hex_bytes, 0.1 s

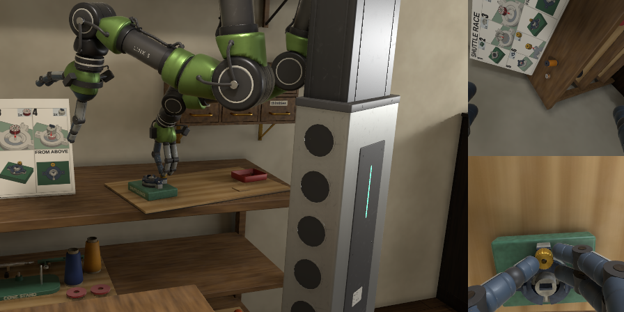R -190 434 1610, 2 100 -1, 63 -2 -78, 13, tips 0 -15 145, 12 15 147, -12 15 147. L -387 202 1237, -61 64 46, 51 77 -39, 126, tips 0 75 145, 12 -74 147, -12 -74 147. Base. Camera 512, 1 23 97, 100 -5 0

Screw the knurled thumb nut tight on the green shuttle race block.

8077F880780E8027D1E4E8008008008008008008008008008048007FD800800800000800800800800800800800800800800800800
